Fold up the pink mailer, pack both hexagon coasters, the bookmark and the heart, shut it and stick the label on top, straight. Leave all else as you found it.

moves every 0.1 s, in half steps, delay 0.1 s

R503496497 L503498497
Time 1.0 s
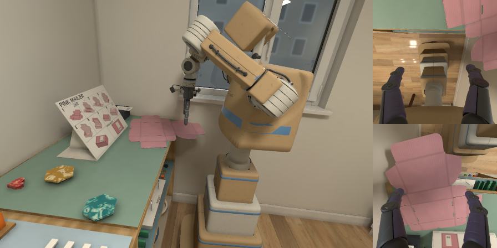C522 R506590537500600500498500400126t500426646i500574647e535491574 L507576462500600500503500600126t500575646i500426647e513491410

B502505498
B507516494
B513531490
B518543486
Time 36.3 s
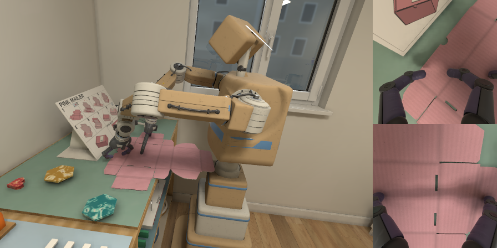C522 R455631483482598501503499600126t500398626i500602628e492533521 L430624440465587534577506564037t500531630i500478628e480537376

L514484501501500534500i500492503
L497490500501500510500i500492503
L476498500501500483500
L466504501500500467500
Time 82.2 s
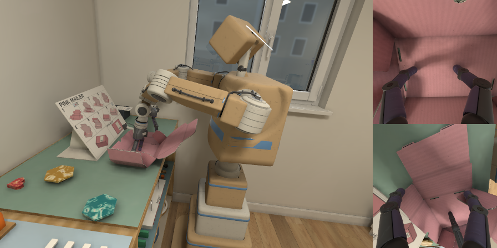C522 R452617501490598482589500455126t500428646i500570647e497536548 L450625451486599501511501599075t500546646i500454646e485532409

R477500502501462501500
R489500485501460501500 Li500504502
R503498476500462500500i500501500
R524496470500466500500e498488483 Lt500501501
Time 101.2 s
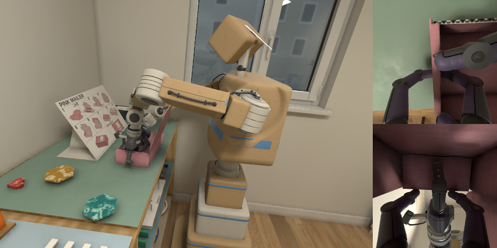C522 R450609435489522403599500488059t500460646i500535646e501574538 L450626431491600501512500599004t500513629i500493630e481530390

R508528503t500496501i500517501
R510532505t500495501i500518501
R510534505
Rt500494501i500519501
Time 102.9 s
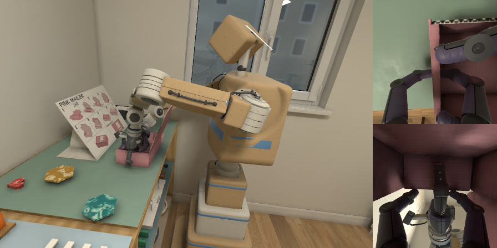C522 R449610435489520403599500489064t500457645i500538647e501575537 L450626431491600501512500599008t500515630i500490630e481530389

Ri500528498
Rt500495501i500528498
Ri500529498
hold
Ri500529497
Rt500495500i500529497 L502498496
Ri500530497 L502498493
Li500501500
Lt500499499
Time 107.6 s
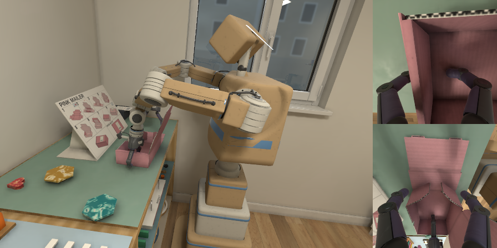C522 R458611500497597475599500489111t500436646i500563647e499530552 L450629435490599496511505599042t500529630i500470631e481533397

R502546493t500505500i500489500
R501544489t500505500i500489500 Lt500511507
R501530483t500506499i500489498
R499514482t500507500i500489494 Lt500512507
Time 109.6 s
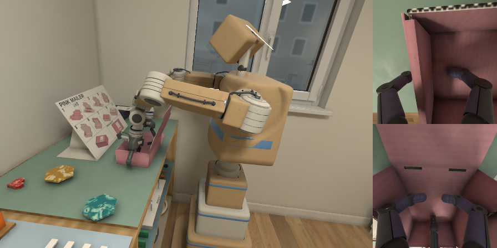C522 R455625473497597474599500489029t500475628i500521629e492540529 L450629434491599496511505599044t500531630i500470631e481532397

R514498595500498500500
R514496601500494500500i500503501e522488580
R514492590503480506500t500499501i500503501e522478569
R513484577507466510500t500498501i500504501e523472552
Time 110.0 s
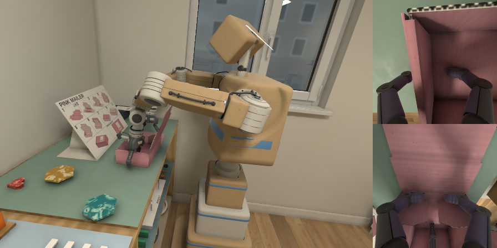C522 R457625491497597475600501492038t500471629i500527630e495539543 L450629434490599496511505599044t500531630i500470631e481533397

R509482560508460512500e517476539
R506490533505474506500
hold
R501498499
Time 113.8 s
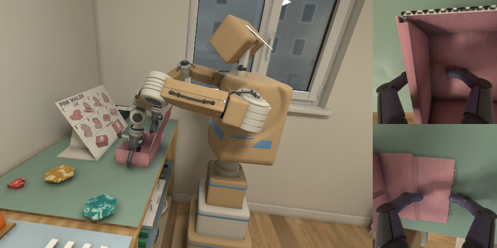C522 R460629515490598485511516598048t500470630i500534629e501530556 L450629436490599495510506599043t500530630i500470631e482533398

Ri500491502
R501498489i500489501
Ri500487501
R500498492i500486500
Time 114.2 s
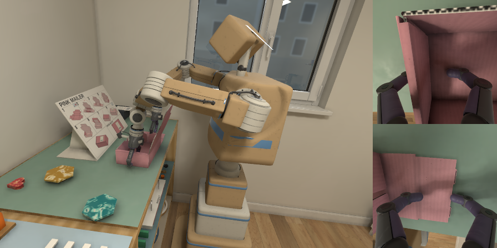C522 R460629514490598485511516598051t500470630i500537631e501530555 L450629436490599495510506599044t500530630i500470631e482533398

R500496492i500485499
R500494492i500484498
R500494492i500484497
R500492492i500483496 Lt500507506
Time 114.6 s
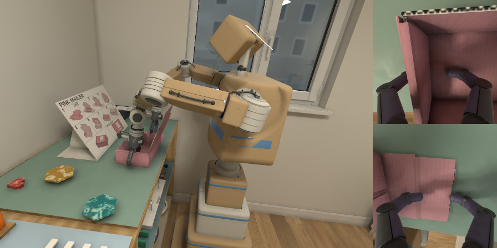C522 R460628514490598485511516598049t500470630i500535633e501530556 L450629436490599495511506599044t500530630i500470631e482533398

R500488492
R501486489i500483495
R501486489i500483494
R499484487i500482494
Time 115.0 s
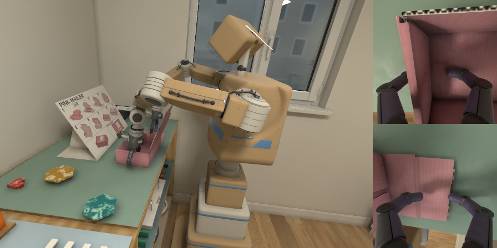C522 R460627515490598485511516598047t500470630i500534633e502529557 L450629435490599495511506599044t500530630i500470631e482533398

R499484487i500482493
R499482484i500482493
R499482484i500481492 Lt500507505
R499482482
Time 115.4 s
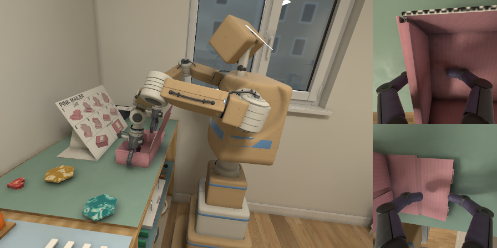C522 R460624515490598485511516598046t500469630i500533632e502528557 L450629435490599495510506599044t500530630i500470631e482533398

R498480480
R498480477i500482493
R498482477 Lt500506506
R500484476
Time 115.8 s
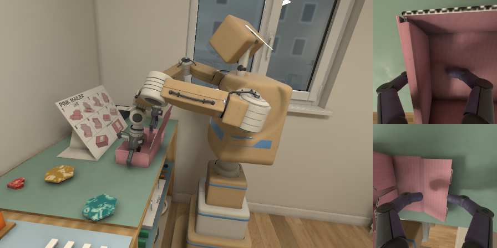C522 R460621514490598485511516598044t500469630i500530630e502526556 L450629435490599495510506599044t500531630i500470631e482533398

R500484476
R503490494i500485497
R506500524i500488499
R509526540i500493502
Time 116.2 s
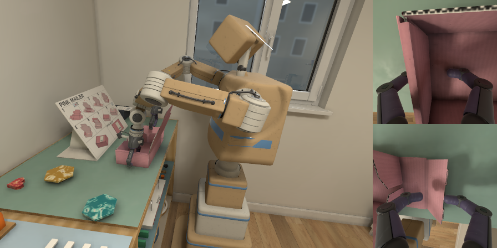C522 R459618512489598485511516598038t500469630i500524625e503524556 L450629435490599495510506599044t500531630i500470631e482533398

R508552536i500505504
R505550520i500512505 Lt500505506
R503526506i500513504
Ri500509502
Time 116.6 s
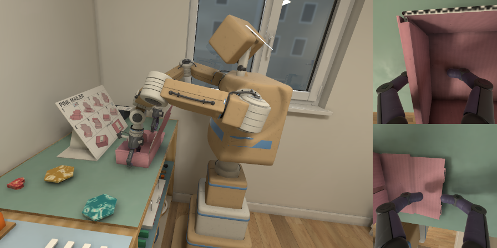C522 R460626519490598484511517598034t500470630i500521629e504529560 L450629435490599495510506599044t500531630i500470631e482533398

hold
hold
R502502496
R500510492500502500500i500501500
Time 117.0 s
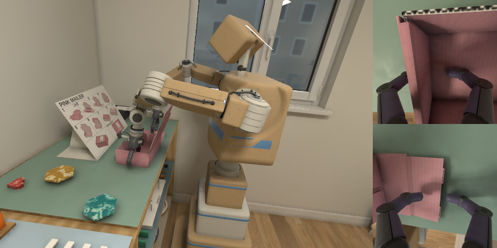C522 R461627519489598484511517598043t500469630i500529631e504530560 L450629435490599495510506599044t500531630i500470631e482533398

R499510484 Lt500505506
R497504473
R497498467
R496498466
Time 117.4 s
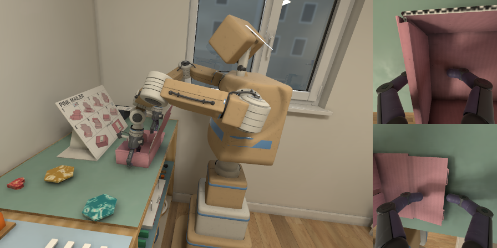C522 R460629517490598484511517598044t500469630i500530631e503531558 L450629435490599495511506599044t500530630i500470631e482533398

R496496463e484496471
R495494459
R495490456
R495492456
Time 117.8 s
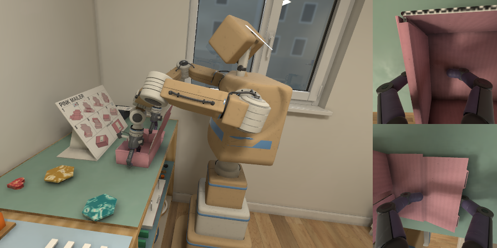C522 R459629509489598484511517598044t500469630i500531631e500530553 L450629435490599495511506599044t500530630i500470631e482533398

R496482457i500499500
R498466462
R497452464i500498500
R497448464i500495499 Lt500506506
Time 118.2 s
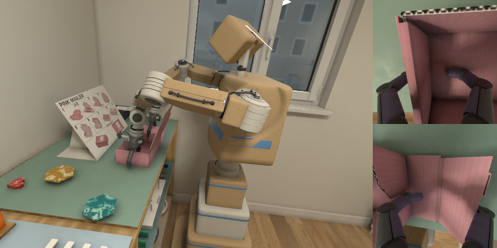C522 R458625502489598484512517598048t500469630i500534631e498529548 L450629436490599495511506599043t500530630i500470631e482533398

R498448462i500491498
R496452460i500489498
R495456456i500490498
R494460454i500492498
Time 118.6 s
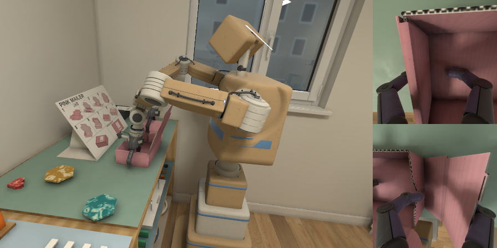C522 R457616495489598484511517598047t500470630i500533631e497523544 L450629435490599495510506599044t500530630i500470631e482533398

R494466452i500494498
R494472449
R494478446i500497499
R494484443
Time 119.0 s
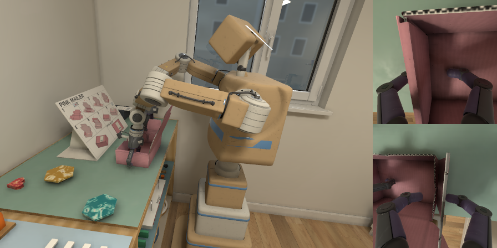C522 R456609486489598484511517598041t500469630i500527630e496520536 L450629435490599495510506599044t500531630i500470631e482533398

R498478472i500499500
R506466519
R509452551i500499500
R511446563
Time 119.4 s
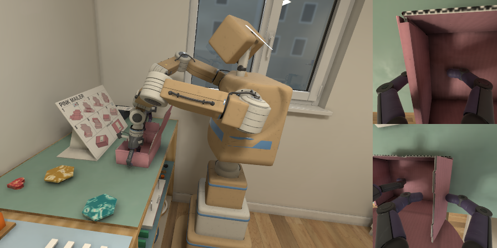C522 R455605480490598484511517598042t500469630i500528630e496518532 L450629435490599496511505599044t500531630i500470631e482533398

R511448563
R511452563i500501500
R512468573i500502501
R513494586
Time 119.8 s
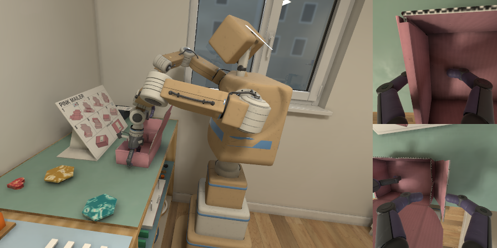C522 R457594494489598484511518598041t500469630i500527630e502511544 L450629435490599495510506599044t500530630i500470631e482533398

R514512593e531504564
R514518595i500501500
R512512570
R507506534
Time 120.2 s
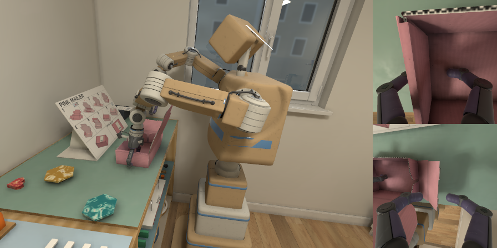C522 R459595513489598484511518598043t500469630i500529631e508511557 L450629435490599495510506599044t500530630i500470631e482533398

hold
hold
hold
hold
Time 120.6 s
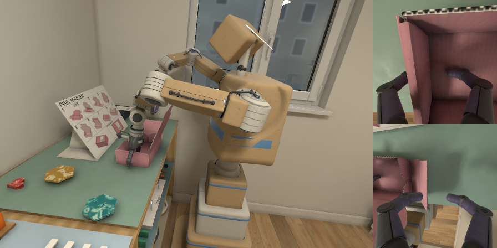C522 R460596518489598484511517598043t500469630i500530631e510512560 L450629435490599495510506599044t500531630i500470631e482533398

R506522533493500501500t500507500i500495500
R510548564486498502500
R510566553486498502500i500495500
R505570520489498502500i500496500
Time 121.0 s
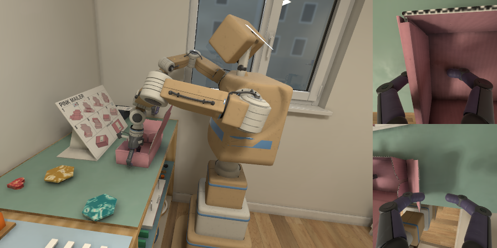C522 R461601524489597479511522597035t500475630i500526631e513516566 L450629435490599495511506599044t500531630i500470631e482533398

R500570497491500502500t500501498i500493497 Lt500506505
R499564490494500503500t500501500i500498500
R497542467494500503500t500502499i500493498
R494522443494500503500t500498501i500501501
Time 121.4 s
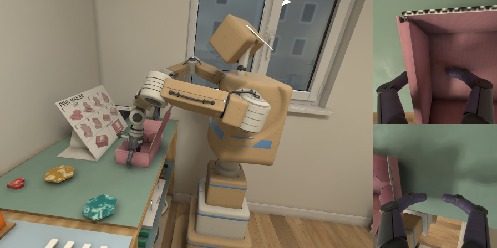C522 R461615526488596473510528595027t500477629i500521629e513526570 L450629435490599495511506599044t500531630i500470631e482533398

R493504430494500503500t500500501i500502501
R491498427493498501500
R492486432490498501500
R492474434486500502500e488496484
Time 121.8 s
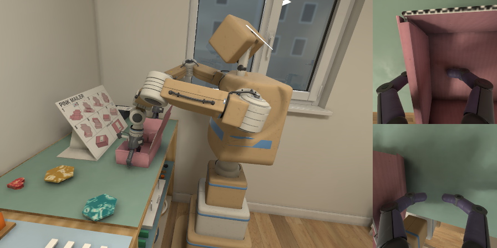C522 R459618514488594469509533594028t500477630i500521630e508529566 L450629435490599495510506599044t500531630i500470631e482533398

R493470433484500504500 Lt500505506
R493472433484498504500
R492478432486498502500
R490484433t500499500
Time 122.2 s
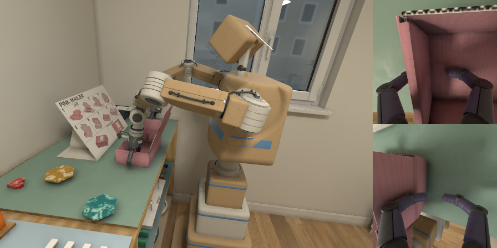C522 R458613500487590459508542590028t500478630i500522631e506528562 L450629435490599495510506599044t500531630i500470631e482533398

R492490434
R494498443503500500500 L506518492
R496512455510502499500t500498500
R497524467514502498500
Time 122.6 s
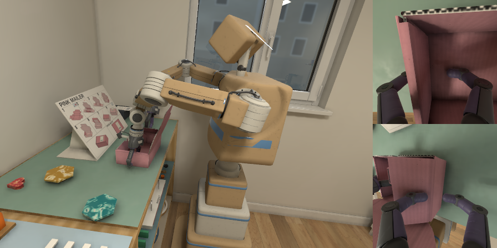C522 R456611488487589456507545589026t500480628i500522631e501529556 L450629435490599495510506599044t500530630i500470631e482533398

R500522479t500495503
R500512492506500500500
Rt500496504
hold
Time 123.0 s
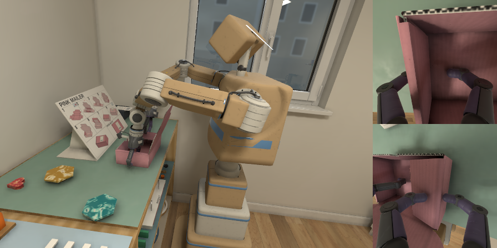C522 R455614483487591461509540591028t500478628i500522631e498529549 L450629435490599496511505599044t500531630i500470631e482533398

R503502500t500498503
R503510500506500500500
R503522500514502498500 Lt500506506
R501532501521502497500t500500501
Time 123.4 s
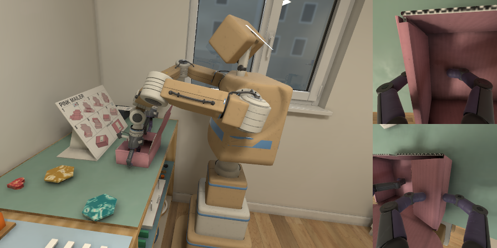C522 R455615483487592463508539592031t500475631i500522631e498529548 L450629435490599495510506599044t500530630i500470631e482533398

R501534501529502496500t500501500
R501534501531502496500t500502500
R503534503534504496500
R503526503527504497500t500503499
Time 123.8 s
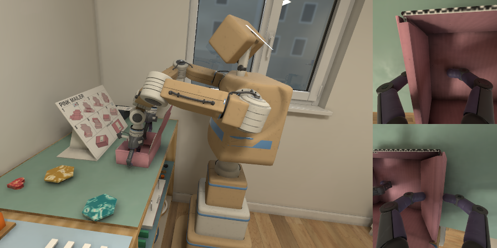C522 R455621484489596476510525596031t500474632i500522631e494529537 L450629435490599495510506599044t500531630i500470631e482533398

R503512503t500503499
Rt500503499
Rt500503499
Rt500503499
